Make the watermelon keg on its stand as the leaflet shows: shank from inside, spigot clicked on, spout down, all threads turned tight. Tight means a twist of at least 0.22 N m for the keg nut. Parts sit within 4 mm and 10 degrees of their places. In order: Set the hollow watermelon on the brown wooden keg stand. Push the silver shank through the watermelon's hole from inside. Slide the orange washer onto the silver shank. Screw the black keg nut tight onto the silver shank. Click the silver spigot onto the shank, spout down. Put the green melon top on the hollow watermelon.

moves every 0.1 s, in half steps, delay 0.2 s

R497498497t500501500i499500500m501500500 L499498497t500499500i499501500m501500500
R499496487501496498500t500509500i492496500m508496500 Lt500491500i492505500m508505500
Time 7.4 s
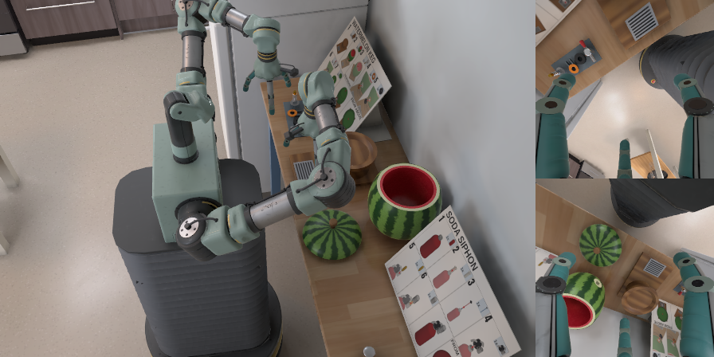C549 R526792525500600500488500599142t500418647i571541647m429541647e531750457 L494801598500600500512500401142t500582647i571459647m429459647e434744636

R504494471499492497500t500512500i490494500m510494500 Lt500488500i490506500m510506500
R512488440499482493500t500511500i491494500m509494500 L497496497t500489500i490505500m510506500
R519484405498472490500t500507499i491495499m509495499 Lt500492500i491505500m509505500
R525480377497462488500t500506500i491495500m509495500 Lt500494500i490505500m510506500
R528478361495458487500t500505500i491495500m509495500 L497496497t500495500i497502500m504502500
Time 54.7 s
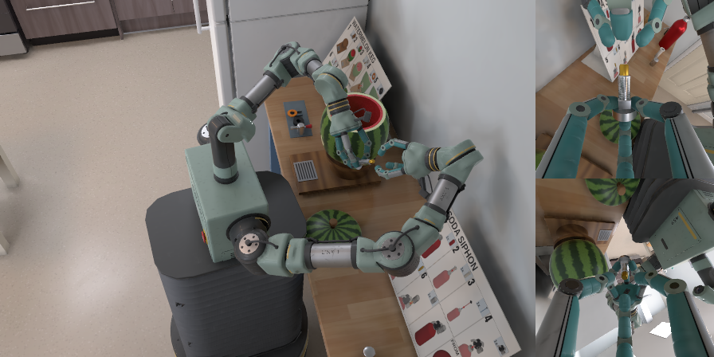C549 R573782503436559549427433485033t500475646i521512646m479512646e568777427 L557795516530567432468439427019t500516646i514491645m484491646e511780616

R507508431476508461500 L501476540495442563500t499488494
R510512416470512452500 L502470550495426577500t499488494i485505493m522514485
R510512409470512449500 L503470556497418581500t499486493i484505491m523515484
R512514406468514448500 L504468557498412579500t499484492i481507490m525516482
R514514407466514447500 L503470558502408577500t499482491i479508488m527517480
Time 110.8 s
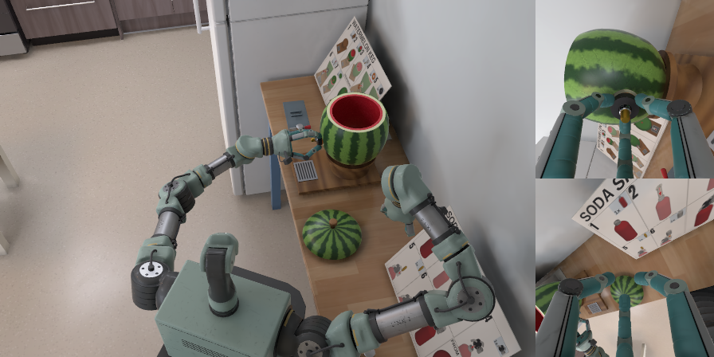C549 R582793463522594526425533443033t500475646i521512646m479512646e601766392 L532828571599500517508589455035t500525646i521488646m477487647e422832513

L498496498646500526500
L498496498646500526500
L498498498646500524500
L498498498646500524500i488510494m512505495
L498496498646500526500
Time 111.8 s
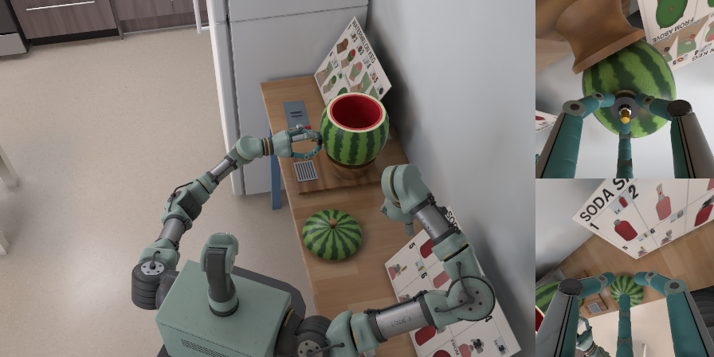C549 R582793463522594526425533443033t500475646i521512646m479512646e601766392 L532828572598500517483483597035t500525646i521488646m477487646e426840511

L498496498646500526500
L498496498646500526500
L498496498646500526500
L498496498646500526500
L498496498646500526500
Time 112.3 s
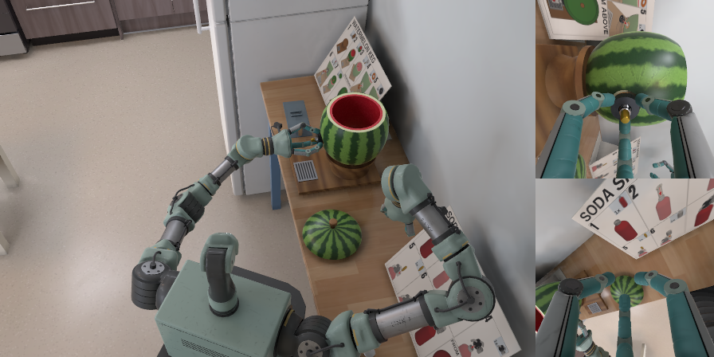C549 R582793463522594526425533443033t500475646i521512646m479512646e601766392 L532828572598500518495404529035t500525646i521488646m477487646e428842510

L498496498646500526500
L500496498646500526500
L498498498646500526500
L498498498646500526500
L498498498642500526500
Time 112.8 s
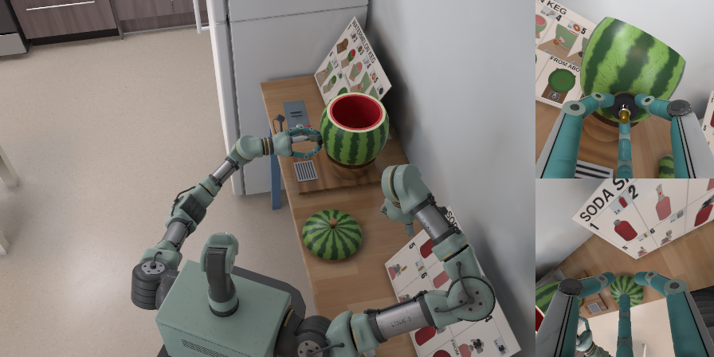C549 R582793463522594526425533443033t500475646i521512646m479512646e601766392 L533828572598500518513431429035t500525646i521487646m477487646e429843509

L498498498618500522500
L498496498583500514500e525514490
L498496498545500507500
hold
hold
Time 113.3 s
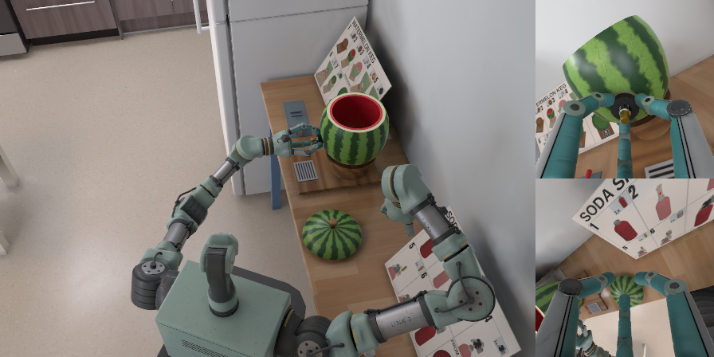C549 R582793463522594526425533443033t500475646i521512646m479512646e601766392 L533828571598500517517509402035t500525646i521488646m477487646e430844508

hold
Lt500490496i489510495
L496498500t500495498i495505497m506502498
Lt500501500i500499500m499500500
L494498500t500501500i501499500m499499500
L494498498496500500500t500502500i502498500m497498500
L494498498478500498500t500503500i503498500m497498500
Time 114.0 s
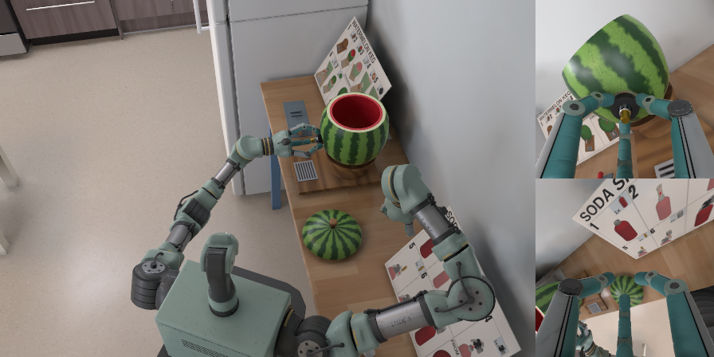C549 R582793463522594526425533443033t500475646i521512646m479512646e601766392 L532828572598500517517516403037t500527646i522487646m476487647e432846507

L496498498451500491500t500505500i505497500m496497500
L496496498415500484500i505498500m497498500
L496496496384500480500e508502497
L496496496366500477500i502499500
L498496496360500476500
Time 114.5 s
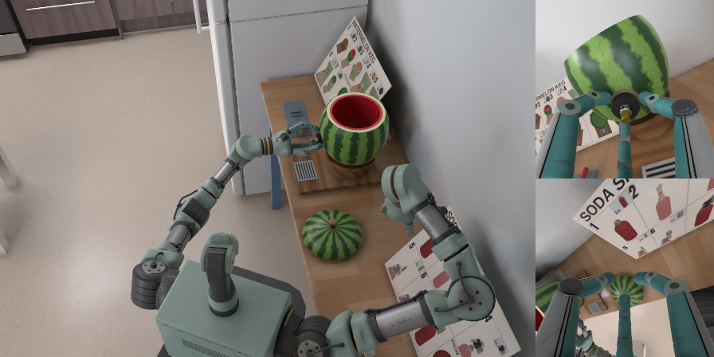C549 R582793463522594526425533443033t500475646i521512646m479512646e601766392 L532828572598500517517482403048t500532646i527484646m472484647e432846507

L498496498358498474500
L498496498358498474500
L496496498358498474500
L496496498360500474500
L496496498360500474500
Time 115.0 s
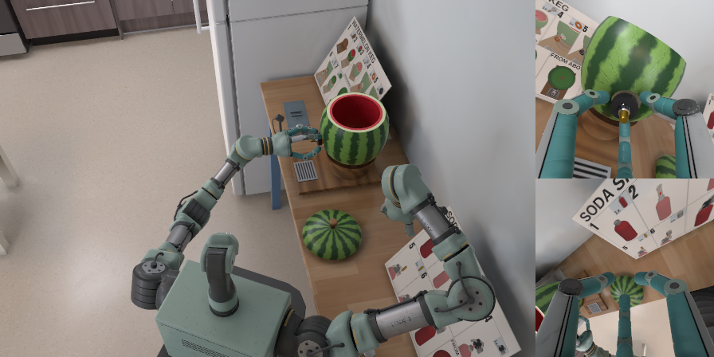C549 R582793463522594526425533443033t500475646i521512646m479512646e601766392 L532828572598500518506406468050t500533646i529484646m471483647e432846507

L498498498358500474500
L498496496358500474500
L498496496358500476500
L496496496360500476500e508500499
L496496498358500476500
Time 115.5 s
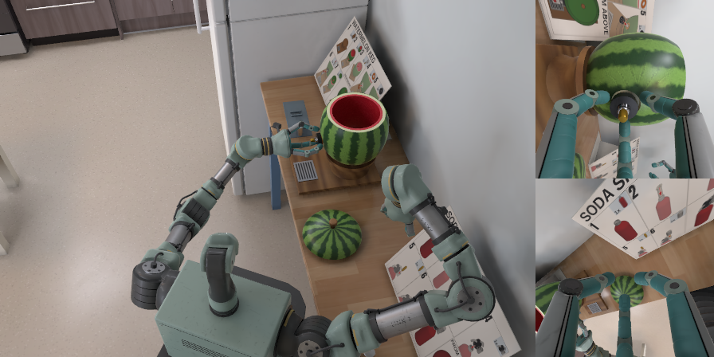C549 R582793463522594526425533443033t500475646i521512646m479512646e601766392 L532828572598500518488426566050t500533646i529483646m471483647e431846507

L498498498358500474500
L498498498358500474500
L498496498358500474500
L496496498358500474500
L496496498358500476500
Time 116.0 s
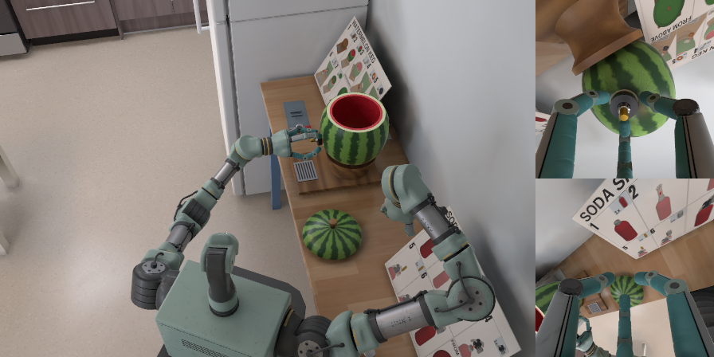C549 R582793463522594526425533443033t500475646i521512646m479512646e601766392 L532828572598500517483524596050t500533646i529483646m471483647e432846507

L496496498358500476500
L496496496360500476500e508500497
L496496496360498474500
L498498496358498474500
L498498498358500474500
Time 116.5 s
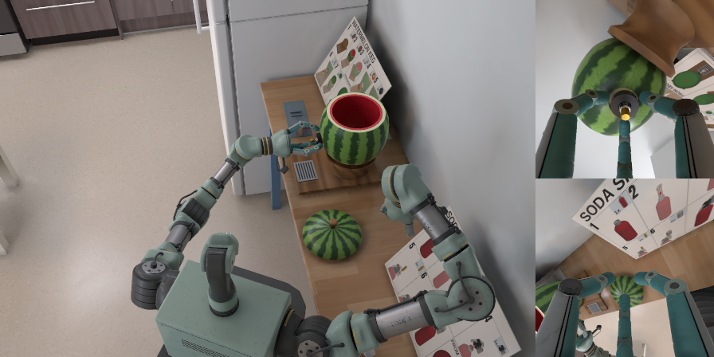C549 R582793463522594526425533443033t500475646i521512646m479512646e601765392 L531828572598500517495597525050t500533646i529483646m471483647e432846507

L500498498358500474500
L500496498362500475500t500496500i497502500m503502500
L502496498382500478500t500495500i496502500m504503500
L500496498409500482500t500495500i496502500
L500498500445500490500t500495500i495501500m504502500
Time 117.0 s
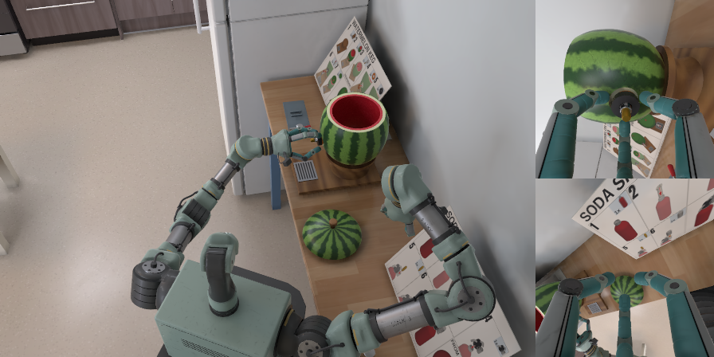C549 R582793463522594526425533443033t500475646i521512646m479512646e601765392 L532828572598500518511576436049t500532646i528484646m472484647e432846507

L500498500478500496500t500495500i495500500m504502500
L500498498516500503500t500501500i496501500m504502500
L500498498549500509500i496501500m500501500
L502498498587500516500i495502500m499500500
L500496498616500522500t500494499i496502499m505502498
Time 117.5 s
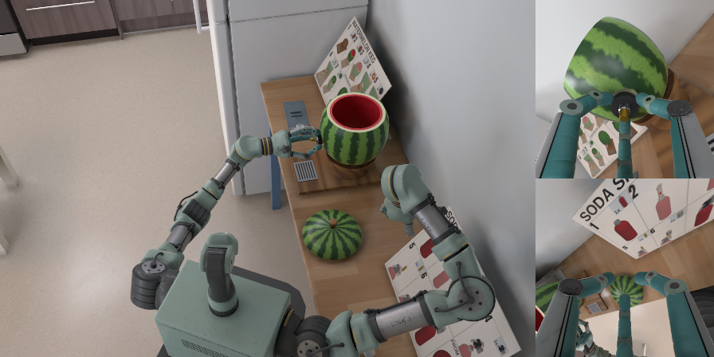C549 R582793463522594526425533443033t500475646i521512646m479512646e601765392 L532828572598500518516548414039t500528647i524487647m477487647e432846507

L498496498636500525500t500490497i494504497m510505496
L498498498642500526500t500489496i493507496m512506495
L498496500644500526500t500491497i493507496m509506496
L498496498642500526500m508506497
L496496498642500524500
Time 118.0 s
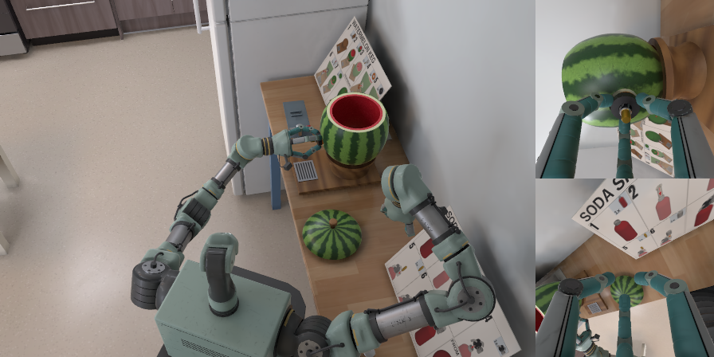C549 R582793463522594526425533443033t500475646i521512646m479512646e601765392 L532828572598500517505596474035t500526647i521486646m478487646e432846507

L496498498644500524500
L498498498644500524500e510502499
L498498498644500526500
L498496498642500526500
L498496500644500526500i494508497
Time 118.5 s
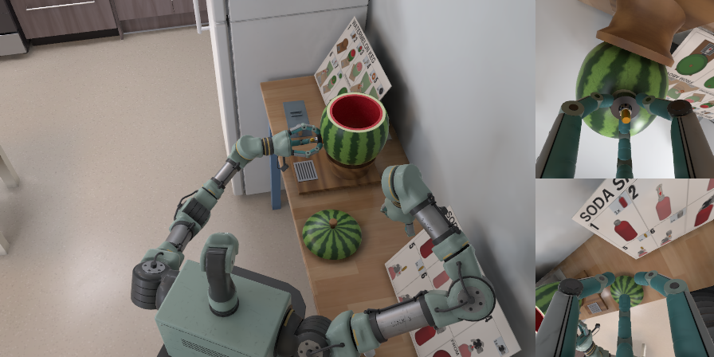C549 R582793463522594526425533443033t500475646i521512646m479512646e601766392 L532828572598500517486561578035t500526647i521486646m478488646e432846507

L498496500644500526500
L498498498644500526500
L498498498642500526500t500491496i492509496m509507496
L498498500642500524500t500489496i491510495m510507496
L498498500644500524500t500488496i490510495m512508495
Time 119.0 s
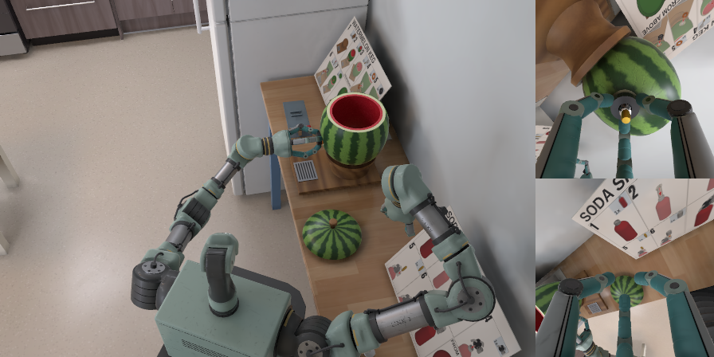C549 R582793463522594526425533443033t500475646i521512646m479512646e601765392 L532828572598500517484458589035t500526647i521487646m478487646e432845507

L498498500644500524500
L498498500644498526500
L498496498644498526500t500489496
L500494496644500526500
L500494498640500526500e512500497
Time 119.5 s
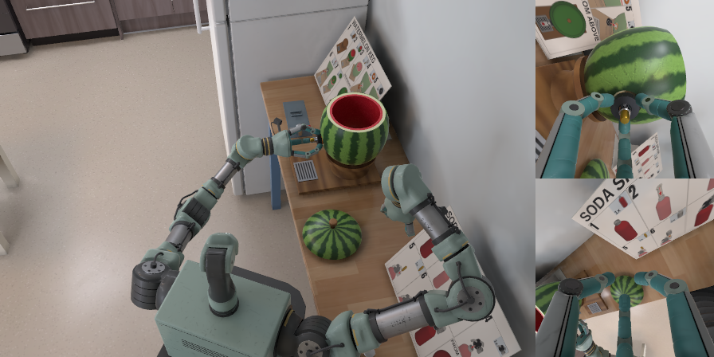C549 R582793463522594526425533443033t500475646i521512646m479512646e601766392 L532828572598500518499400506035t500525646i521487646m478487646e432846507

L500494498620500522500
L498498498593500518500t500490496i491509495m511508495
L498498498557500510500t500489496i490510495m512509495
hold
Lt500492497i494507497m508506497
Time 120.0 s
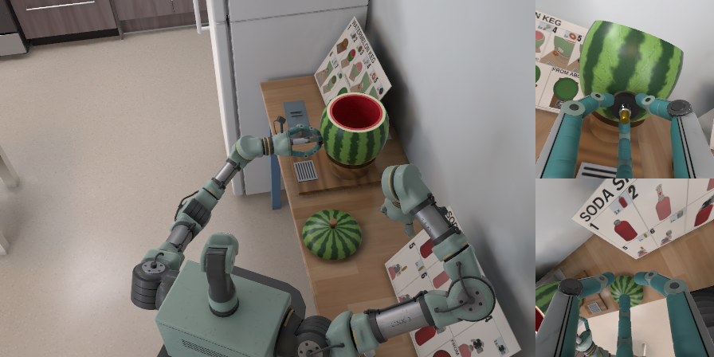C549 R582793463522594526425533443033t500475646i521512646m479512646e601766392 L532828572598500518513430429035t500526646i521487646m478487646e433846507

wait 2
L498496498t500495499i497503499m504503499
L496496498t500499500i499500500m501500500
Lt500501500i501499500m499499500
Lt500502500i502499500m498499500
Lt500503500i504498500m497498500
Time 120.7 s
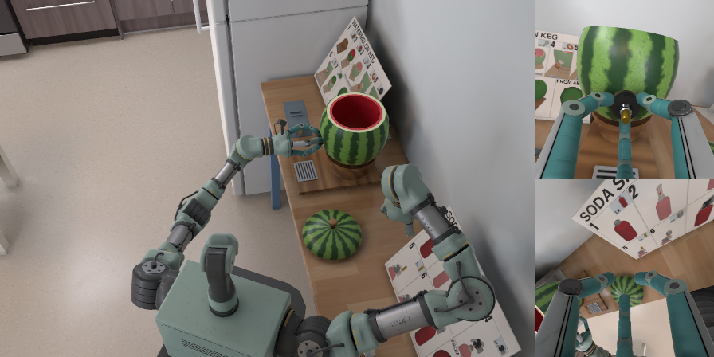C549 R582793463522594526425533443033t500475646i521512646m479512646e601766392 L532828572598500518514439422038t500528647i522487647m477487647e433846507

Lt500505500i505497500m495497500
hold
Lt500502499
hold
hold
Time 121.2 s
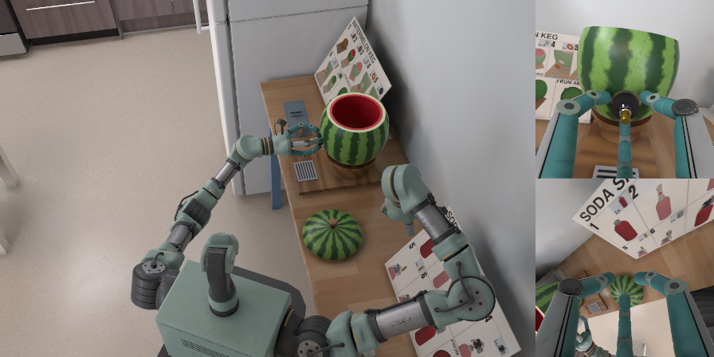C549 R582793463522594526425533443033t500475646i521512646m479512646e601766392 L532828572598500518514439422050t500533646i528484647m471484647e432846507

Li501500500
L496496496
L496496496488500497500
L496496498465500492500
L496498498431500487500
L496498498396500481500
L496496496372500477500
L496496498360500476500
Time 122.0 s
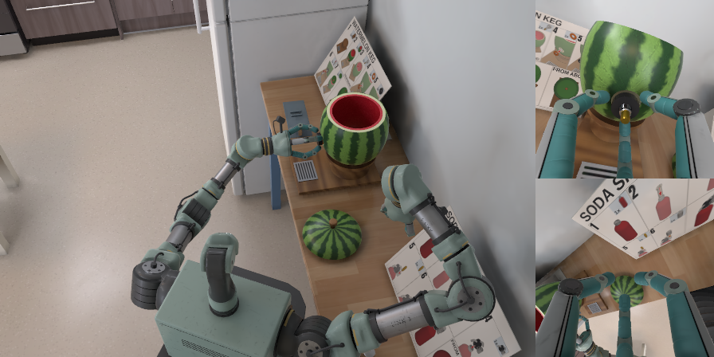C549 R582793463522594526425533443033t500475646i521512646m479512646e601766392 L532828572598500518509416447050t500533646i529484647m471484647e432846507

L498496498358500474500
L498496498356500474500
L498496498356500474500
L496496496356500474500e506500500
L496498498356500476500
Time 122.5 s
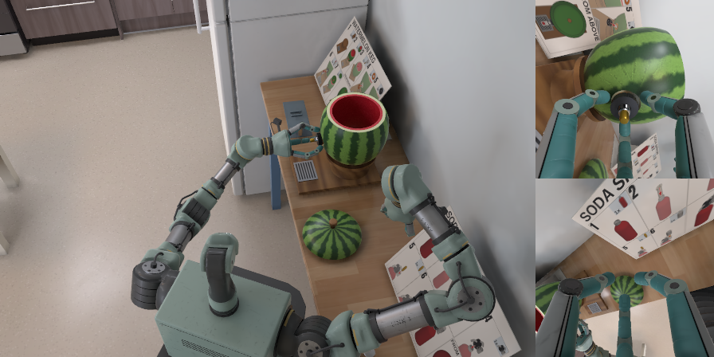C549 R582793463522594526425533443033t500475646i521512646m479512646e601766392 L532828572598500517491412548050t500533646i529484647m471484647e432846507

L496498496356500474500
L498496498356500474500
L498496498356500474500
L498496498356500474500e508500499
L496496498356500474500
